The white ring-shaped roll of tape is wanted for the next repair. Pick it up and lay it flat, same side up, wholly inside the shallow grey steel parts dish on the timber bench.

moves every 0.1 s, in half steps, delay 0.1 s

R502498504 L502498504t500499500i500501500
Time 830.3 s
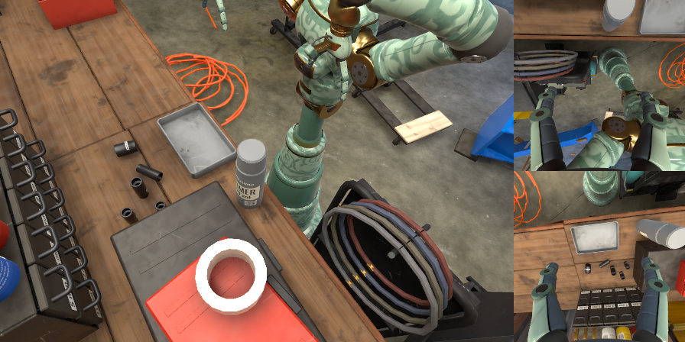C558 R482595408500600500550500414083t500451596i500549597e498569467 L536594359500600500449500586083t500550596i500451597e596572363

Lt500490500i500512500
L503498502t500488500
L503498500t500489500i500511500
Lt500492499i500510499
Lt500494500i500504500
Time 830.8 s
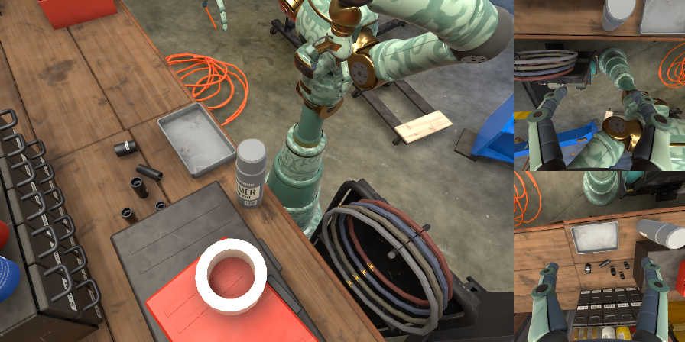C558 R482595408500600500551500414083t500451596i500549597e498569467 L537594358500600500449500586065t500538597i500462597e596572363

Lt500495500i500504500
Lt500499501i500508500
Lt500485499i500531493
L501498506t500499500i500502500
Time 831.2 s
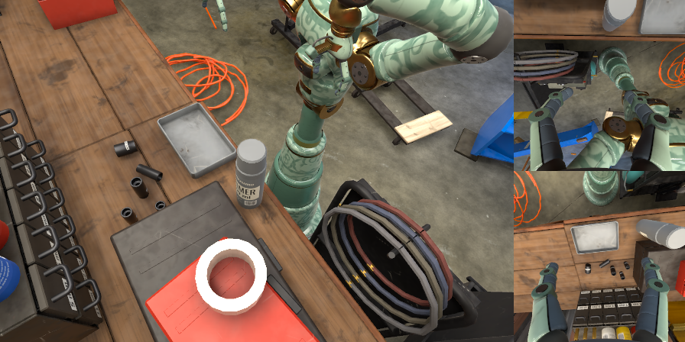C558 R482595408500600500550500414083t500451596i500549597e498569467 L537594358500600500449500586050t500532597i500471597e596572363

L501498508t500500499i500497500
Li500486502
L503498507
hold
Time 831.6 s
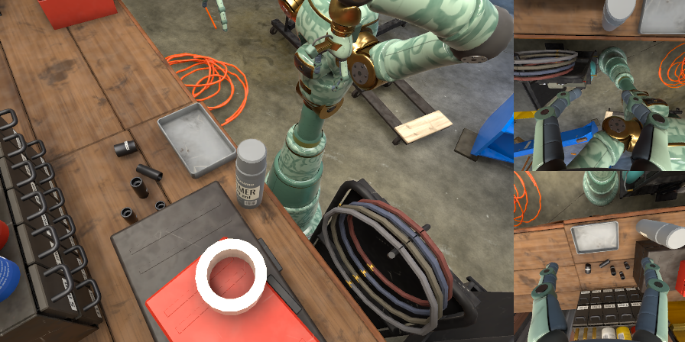C558 R482595408500600500550500414083t500451596i500549597e498569467 L537594359500600500449500586044t500529596i500475597e596572363

L502498504i500498500
hold
L504498498499500502500
L509496487500496507500
L518492471500494514500e523512494
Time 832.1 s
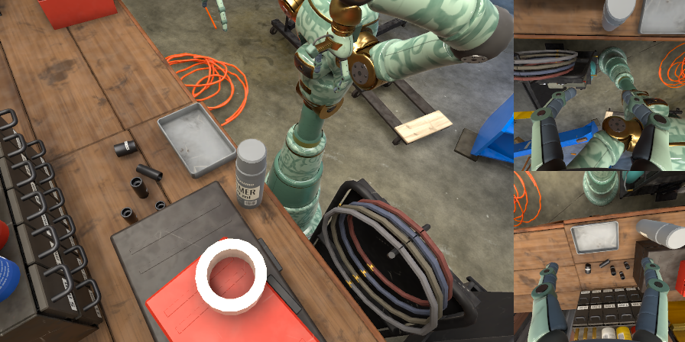C558 R482595408500600500550500414083t500451596i500549597e498569467 L537594358499600500449500586048t500530596i500471597e597573363

L527490451500490522500e536520494
L537492433500488527500e544530489
L547498418499486533500e550544484
R500500503 L554508406499486536500e555556480
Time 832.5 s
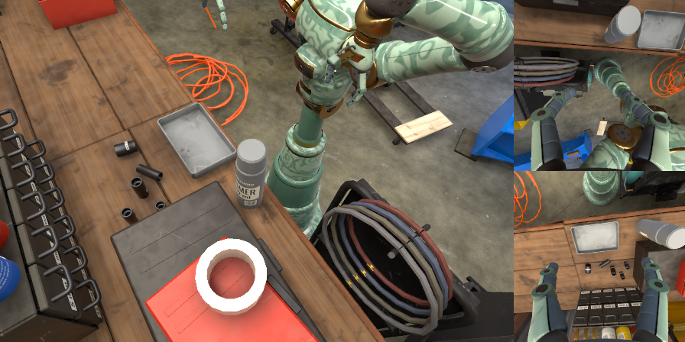C558 R482595408500600500550500414083t500450596i500549597e498569467 L543592346482598500444490582048t500530596i500471597e607579361

L557520398500486539500e553568476
L556536393498488538500e547578472
L548554392496490537500e535588468
L531572397496494534500e518596464
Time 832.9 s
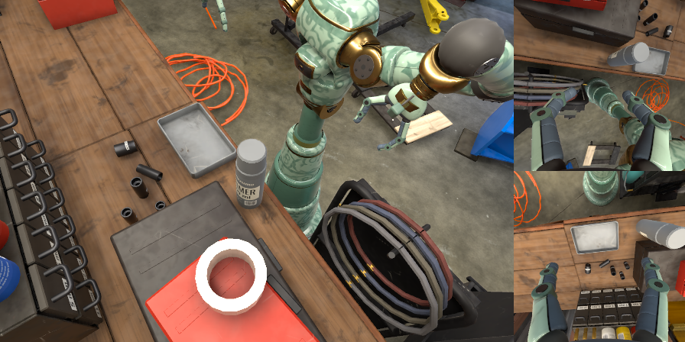C558 R482595408500600500551500414083t500450596i500549597e498569467 L554598323456590496441474577048t500530596i500471597e617596355

L506588404497500529500e497600459
L479594415494506523500e479592461
L449594430487512518500e461582458
L423586446484516513500e441574459
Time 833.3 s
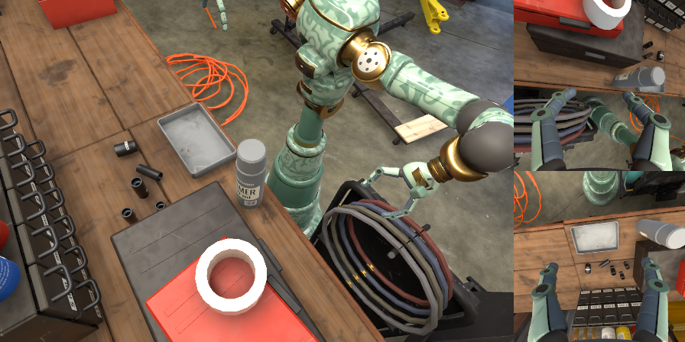C558 R482595408500600500550500414083t500450596i500549597e498569467 L554614304440580494447465577048t500530596i500471597e616611349

Re501498498 L402570463478522507500e425558460
L388552475472526502500e415540465
Re500500497 L380528490467528499500e410518471
L382512501463526496500e413504478
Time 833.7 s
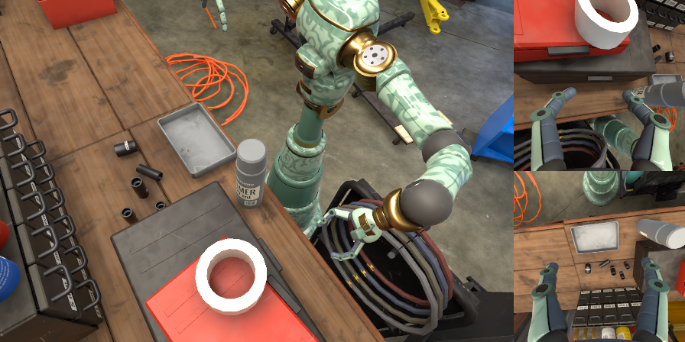C558 R482595408500600500551500414083t500450596i500549597e498569467 L534630294434575492462475589048t500530596i500471597e601624341

L391492506462526495500e418492484
L402482512462524495500e424482491
Re498500496 L418472513463520494500e433476497
L434472515467516494500e446476501
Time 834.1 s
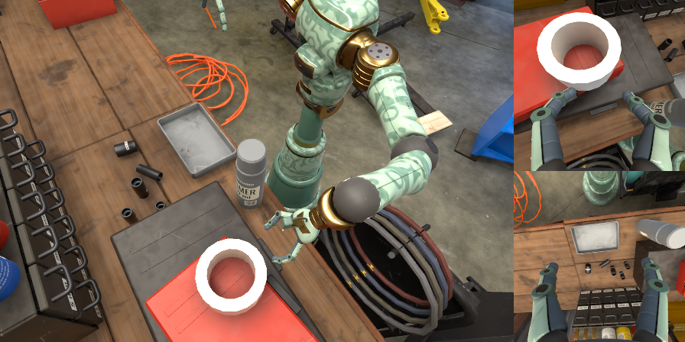C558 R482595408500600500551500414083t500450596i500549597e498569467 L510630294434574485480502598048t500530596i500471597e584622337

L452474513472512495500e456480501
L469478510481508496500e469484503
L483486507490504498500
L494494505496502499500
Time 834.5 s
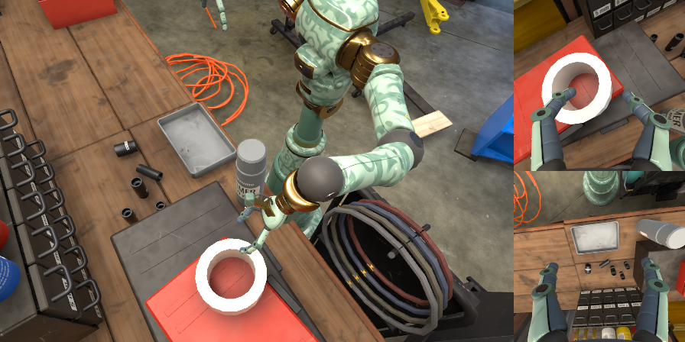C558 R482595408500600500550500414083t500450596i500549597e498569467 L498625296435573476490523597048t500530596i500471597e575618338

hold
hold
L498514503t500495500i500505500
L492532504
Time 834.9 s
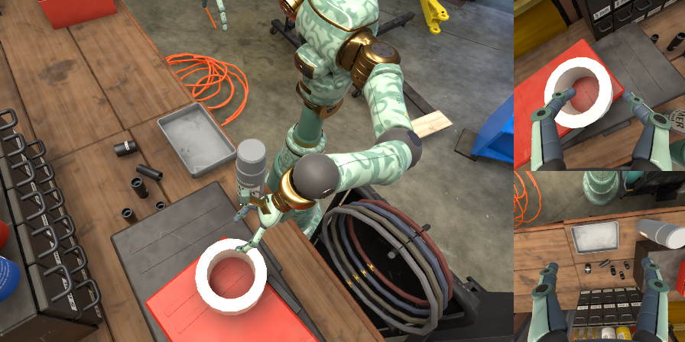C558 R482595408500600500551500414083t500450596i500549597e498569467 L498625296435572476491524597048t500530596i500471597e575618338

L489548502t500495500i500505500
L487554501t500495500i500505500
L488548504t500495500i500505500
L489538505t500495500i500505500
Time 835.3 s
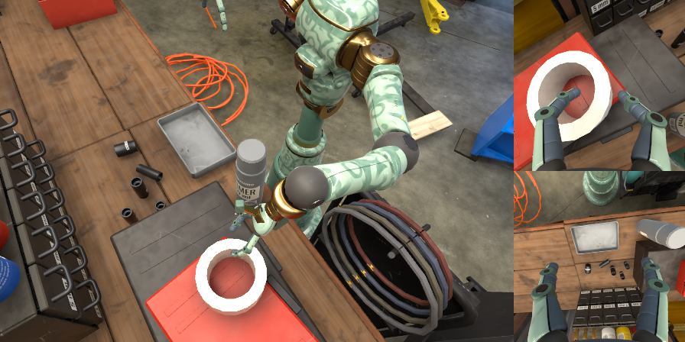C558 R482595408500600500550500414083t500450596i500549597e498569467 L495634295435572476491524597037t500524596i500476597e575621338

L492526504t500495500i500505500
L495514504t500495500i500505500
L499506504t500495500i500505500
Lt500496500i500505500
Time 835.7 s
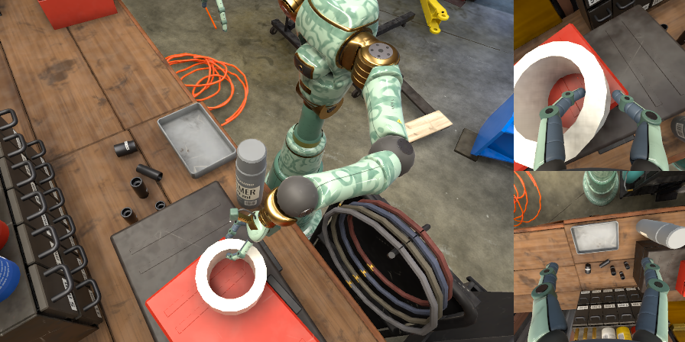C558 R482595408500600500550500414083t500450596i500549597e498569467 L493640295435572476491524597025t500518596i500481597e574623338

Lt500496500i500506500
Lt500496500i500501499
Lt500496500
Lt500499500i500504499
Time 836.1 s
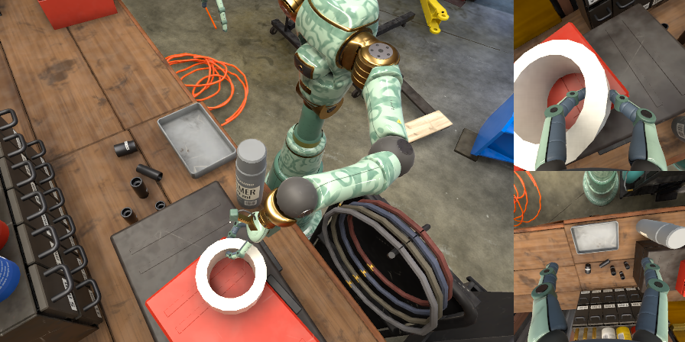C558 R482595408500600500550500414083t500450596i500549597e498569467 L493640295435572476491524597017t500512597i500484597e574624338

Lt500485493i500526488
L500496503t500473481i500540468
L500488503t500468470i500541452
L503478507t500468471i500540454
L507466515i500540453
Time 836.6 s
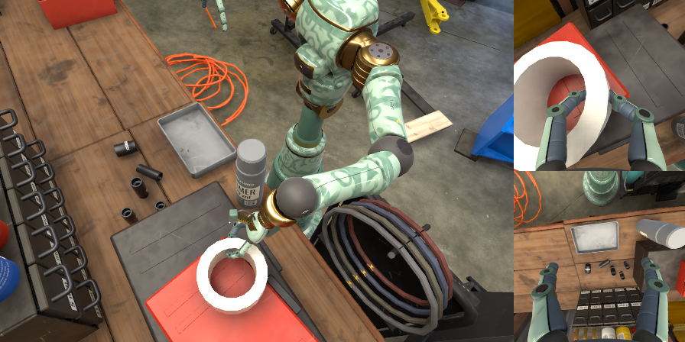C558 R482595408500600500550500414083t500450596i500549597e498569467 L493640295435572476491524597012t500510595i500488596e574623338

L510456521t500471475i500541452
L513460524t500473478i500542450
L512472521
L507484515
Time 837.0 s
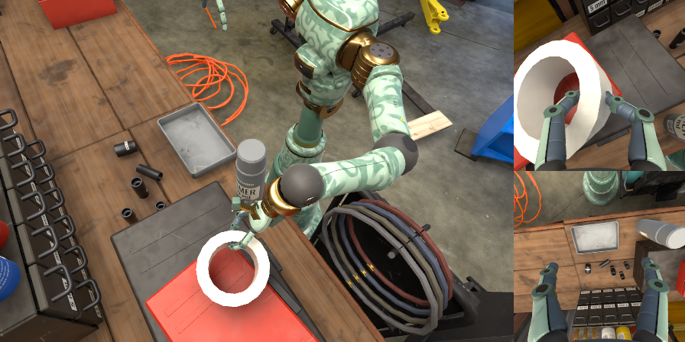C558 R482595408500600500550500414083t500450596i500549597e498569467 L495632298435572476491524597011t500507593i500485597e576621337

Lt500474480i500542449
hold
hold
L490496522497500500500
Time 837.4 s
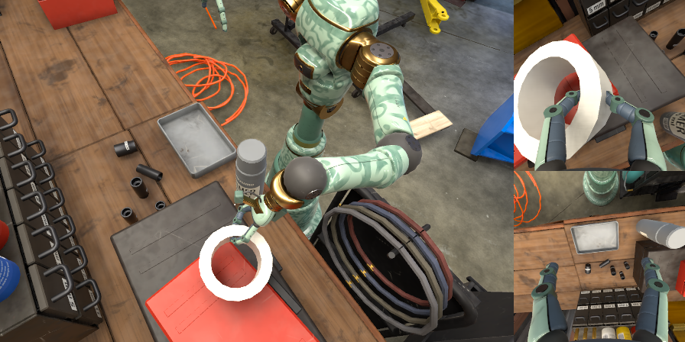C558 R482595408500600500550500414083t500450596i500549597e498569467 L495631299435572476491524597011t500507593i500485597e577621337

L475494543497498500500
L459494569496498499500
L448496585497496498500
L445498593497496498500
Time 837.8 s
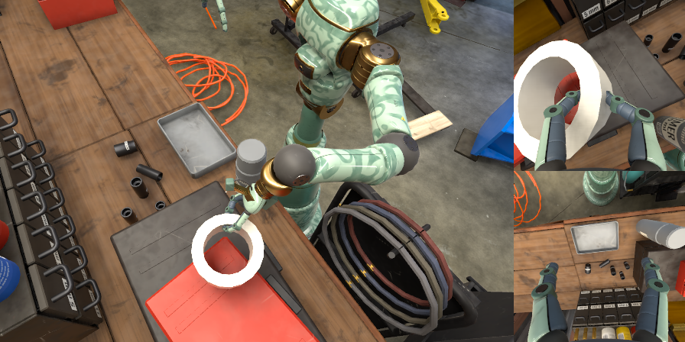C558 R482595408500600500550500414083t500450596i500549597e498569467 L490631307436572475490525596011t500507593i500485597e575621338

L446500594497496498500
L448502595494496498500
L450504597
L452510596497498498500e441490518
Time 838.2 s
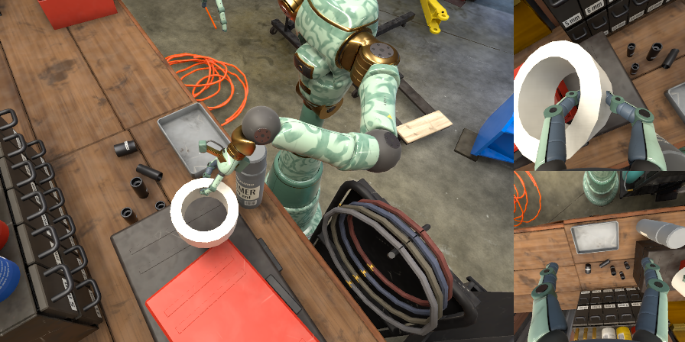C558 R482595408500600500550500414083t500450596i500549597e498569467 L478632326438573471487527595011t500507593i500485597e565620339

L454514597497496498500
L457516597496496499500
L460520599497496498500
L463524598497496498500
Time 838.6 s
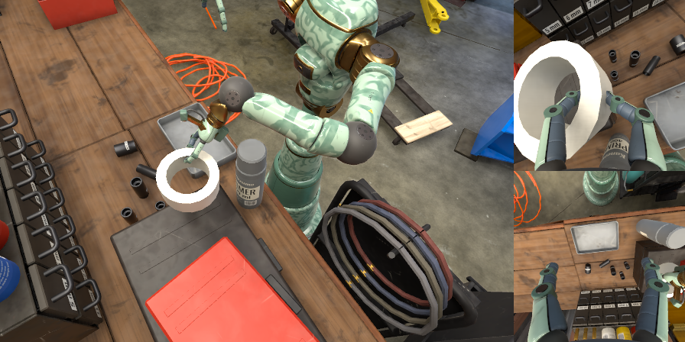C558 R482595408500600500550500414083t500450596i500549597e498570467 L468635345439573468485529595011t500507593i500485597e553619343

L466528598497496498500t500474481i500541448
L470534596494496498500
L474536597
L480542596497496498500
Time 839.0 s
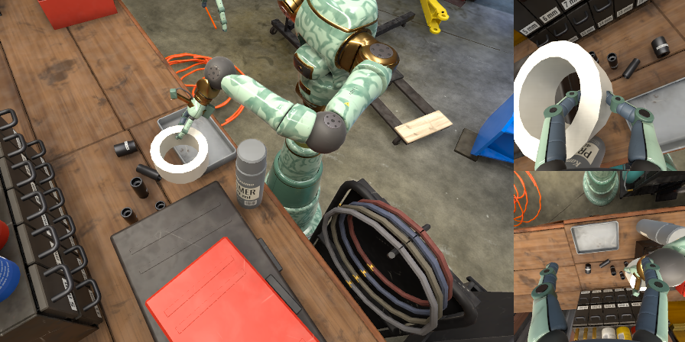C558 R482595408500600500550500414083t500450596i500549597e498569467 L460642366441573465483531593011t500508593i500485597e540620351

L485548592497496498500
L489552590497496498500
L491556589497496498500
L496560585497496498500
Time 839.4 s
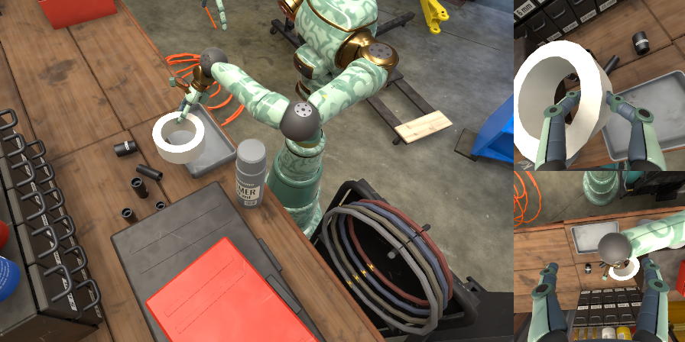C558 R482595408500600500550500414083t500450596i500549597e498569467 L455654387444573462481533592012t500508593i500485597e526626364

L502564584497496498500
L507566581496496499500
L509568577496498499500
L510564566497498498500
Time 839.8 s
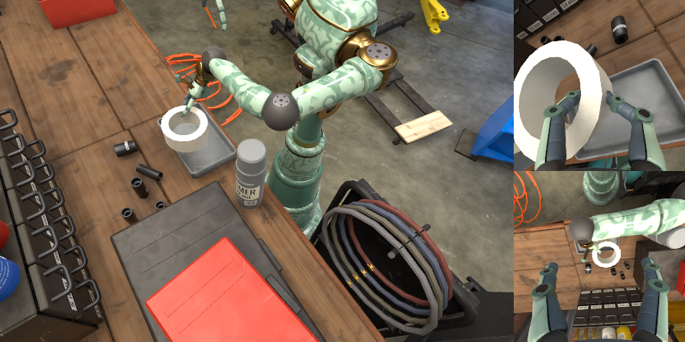C558 R482595408500600500550500414083t500450596i500549597e498569467 L455666403445573459479535591011t500508593i500485597e521631374

L513554555497498498500
L511538540
L507524525498498499500t500474481i500540447
L505510511
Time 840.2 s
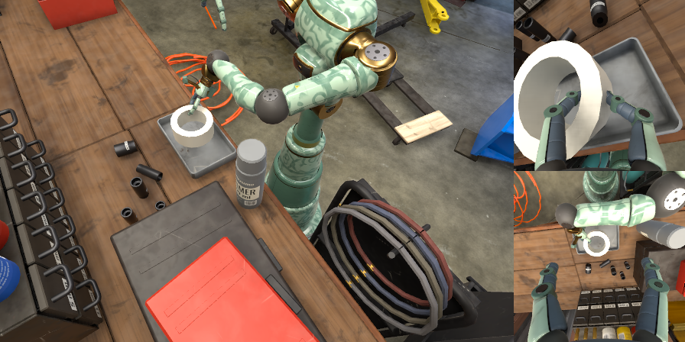C558 R481595408500600500550500414083t500450596i500549597e498570467 L457678415447573457478537590012t500508593i500485597e517638384

hold
L506496499
hold
L504498498
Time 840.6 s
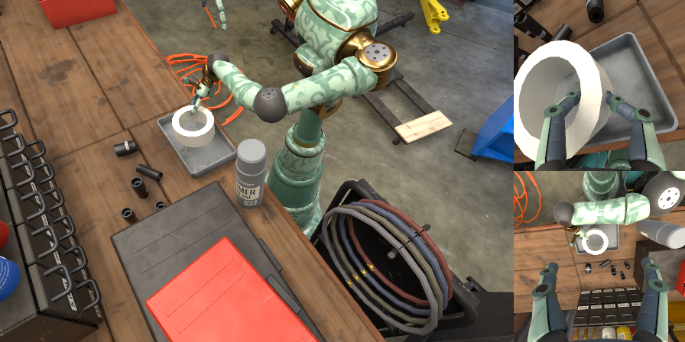C558 R481595408500600500550500414083t500450596i500549597e498570467 L457680416447573457477537590012t500508593i500485597e517639385

L504514498
L505532496
L505540496
L504538498
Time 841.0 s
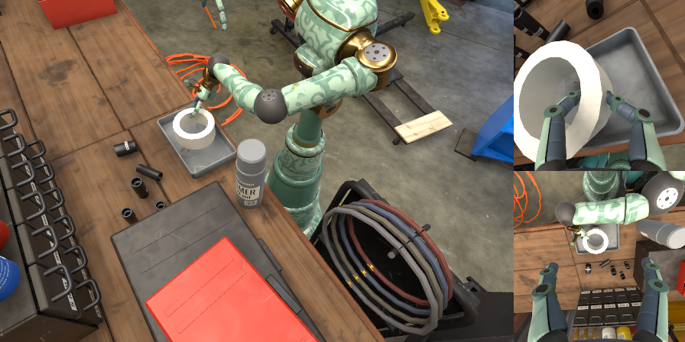C558 R481595408500600500550500414083t500450596i500549597e498570467 L457684416447573456477537590012t500508594i500485597e518641385

L503534500
L504526501
L504516501e500500507
L504508501t500474483i500540446e498494506
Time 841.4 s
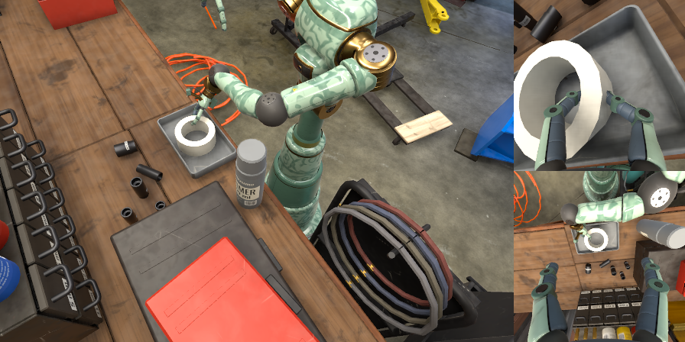C558 R481595408500600500551500414083t500450596i500549597e498569467 L457692415448573457477537590012t500508594i500485597e518644387

L503502500e498494503
hold
hold
hold
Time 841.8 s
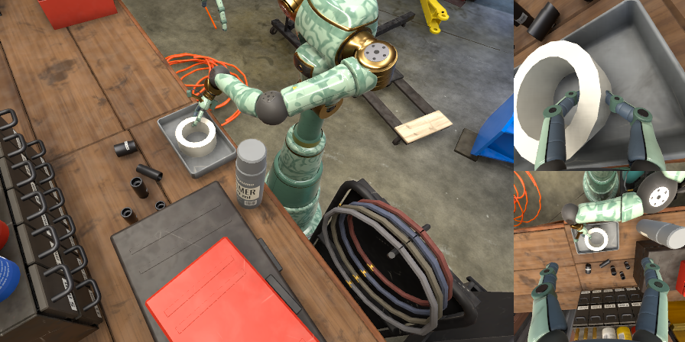C558 R482595408500600500550500414083t500450596i500549597e498569467 L457693415447573456477537590012t500507594i500484597e518644387

L503498500i500540445
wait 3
L503500502500500500500t500478486i500541453
Lt500490495i500530482
Lt500501500i500499500
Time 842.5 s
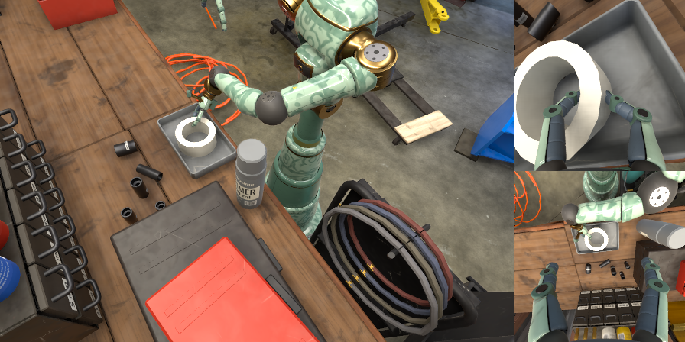C558 R482595408500600500550500414083t500450596i500549597e498569467 L457693416447573457477537590012t500507594i500484597e518644387

L503498500t500502500i500497500
Lt500504500i500495500
Lt500512501i500493499
Lt500514502i500493500
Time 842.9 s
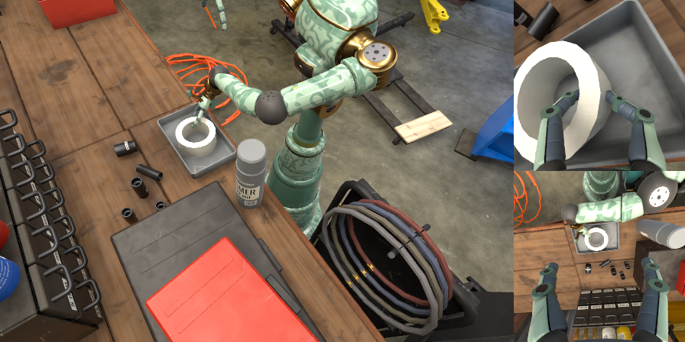C558 R481595408500600500550500414083t500450596i500549597e498569467 L457693416447573457477537590020t500511594i500480597e518643387

Lt500510502i500498500
Lt500504501
L504492501
L506482502
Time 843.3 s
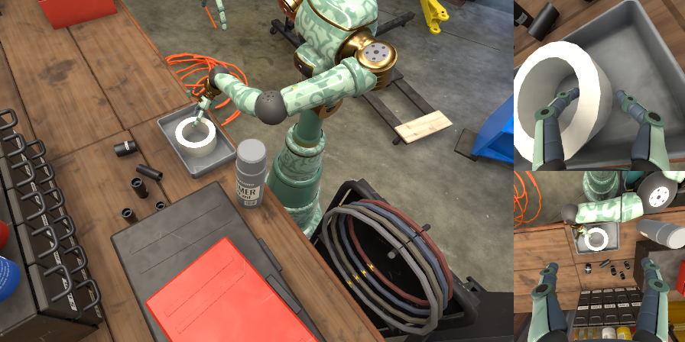C558 R482595408500600500550500414083t500450596i500549597e498569467 L457692416448573456477537590035t500523596i500476597e518643387

L511462505
L518442510
L525428517
L528424522
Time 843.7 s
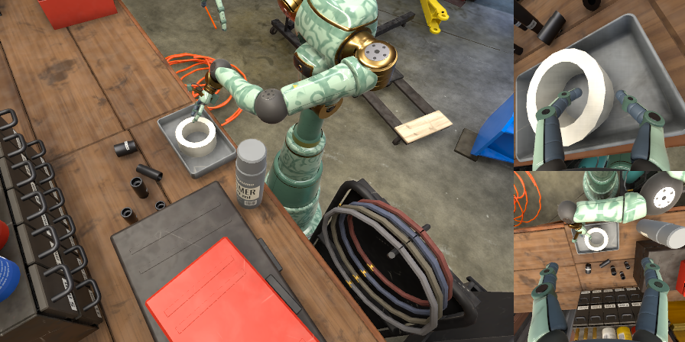C558 R481595408500600500550500414083t500450596i500549597e498569467 L459685417448573456477537590035t500523596i500477597e517640386

L526438518
L520458514e493466503
L511476508e495472504
Le498482499
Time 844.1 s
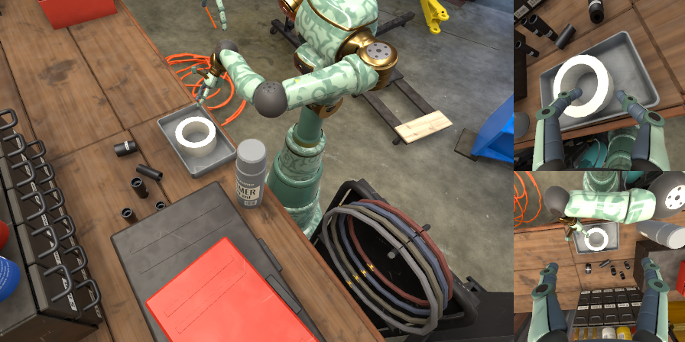C558 R482595408500600500551500414083t500450596i500549597e498569467 L463672421447573456477537590035t500523596i500477597e516631385

hold
hold
hold
hold
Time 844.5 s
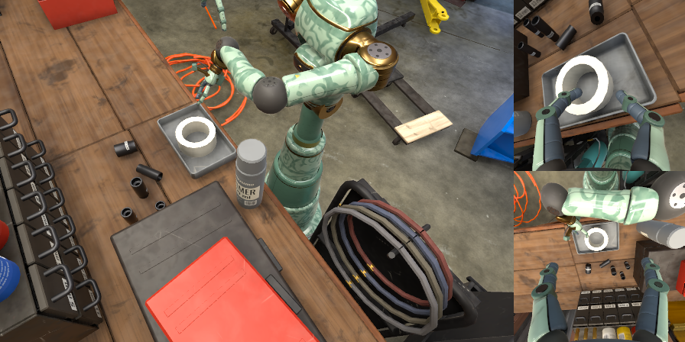C558 R481595408500600500550500414083t500450596i500549597e498569467 L463672421447573457477537590035t500523596i500477597e516630385

L504500498
L505500496
L505498496
hold
hold
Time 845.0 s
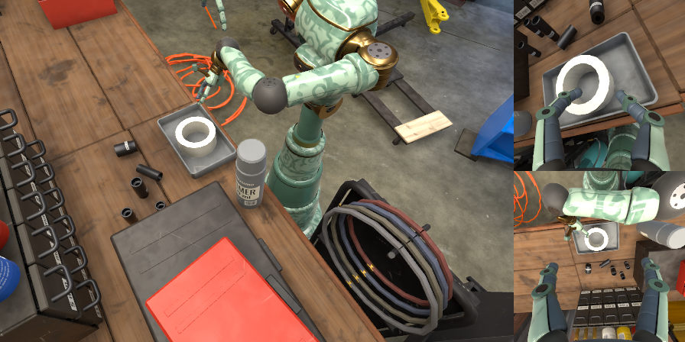C558 R481595408500600500550500414083t500450596i500549597e498569467 L464672420447573456477537590035t500523596i500477597e516630384

hold
hold
hold
hold
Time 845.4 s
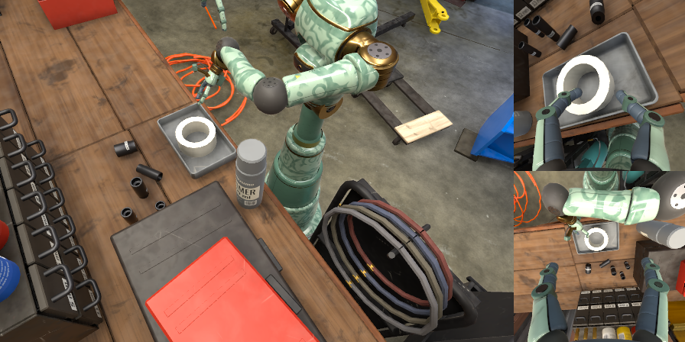C558 R481595408500600500550500414083t500450596i500549597e498569467 L464672420447573456477537590035t500523596i500477597e516630384

hold
hold
hold
hold
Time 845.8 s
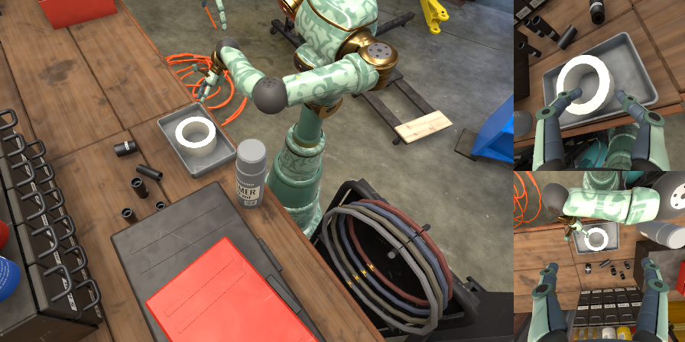C558 R481595408500600500550500414083t500450596i500549597e498569467 L464672420447573456477537590035t500523596i500477597e516630384

done
